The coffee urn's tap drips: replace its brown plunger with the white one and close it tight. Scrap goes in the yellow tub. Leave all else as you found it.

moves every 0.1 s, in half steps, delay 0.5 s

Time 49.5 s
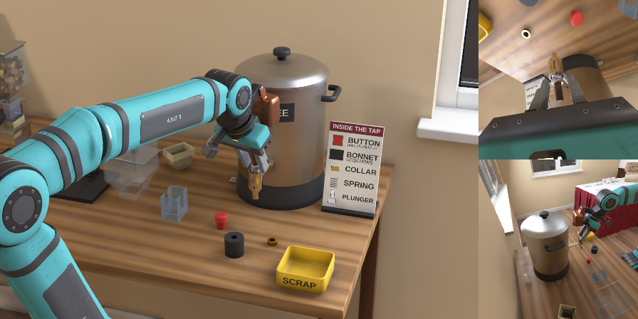C527 R506696619526589537419500558035

hold
R499484498
R499470498
R500448497
R502432499
R499420498
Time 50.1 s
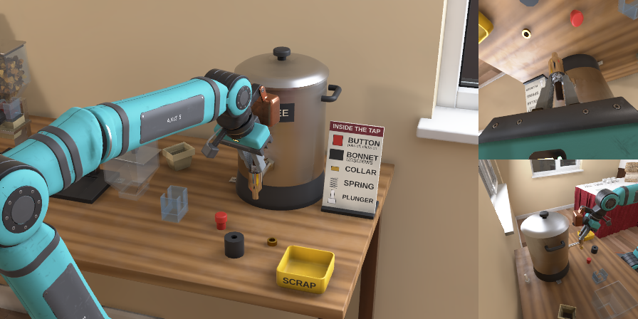C527 R506696619526589537419500558019

R496420498
R489432495
R483452493
R470490489
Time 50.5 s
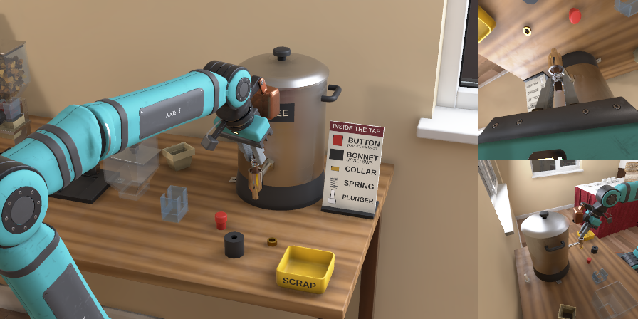C527 R506691618526589537419500558019

R458530486
R447570481
R440592479
R435606478
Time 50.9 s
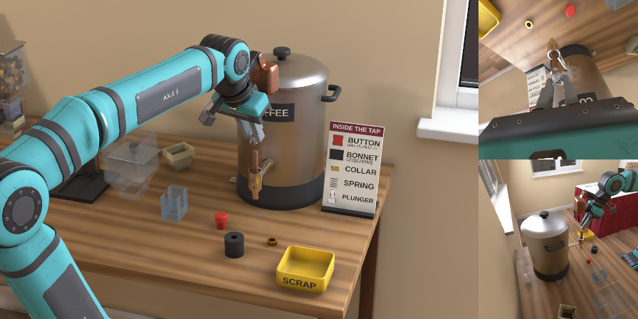C527 R505677618526589537419500558019

R435610478
R439614480
R446616482
R455620485
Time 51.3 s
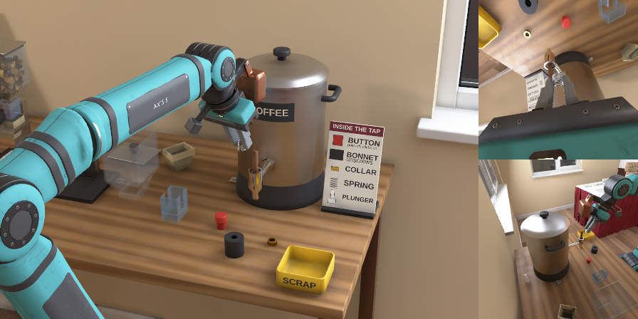C527 R497684616526589537419500558019

R467620489
R483610493
R492592496
R499566498
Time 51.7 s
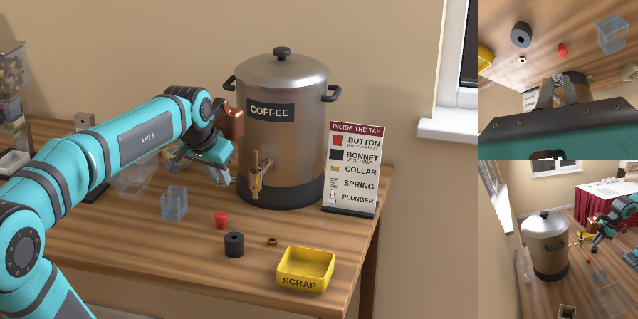C527 R486704612527589537419500558019

R499542498
R500520500
hold
hold
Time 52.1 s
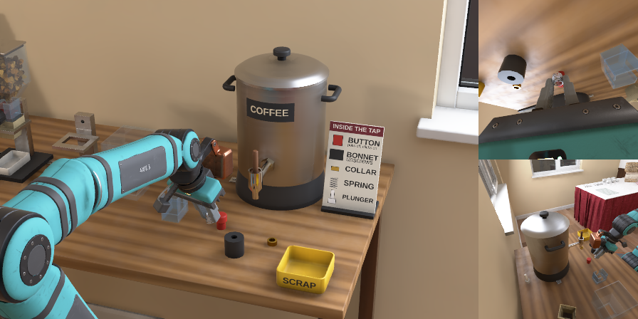C527 R481725611526589537419500558019

R500500500500500500514
hold
hold
hold
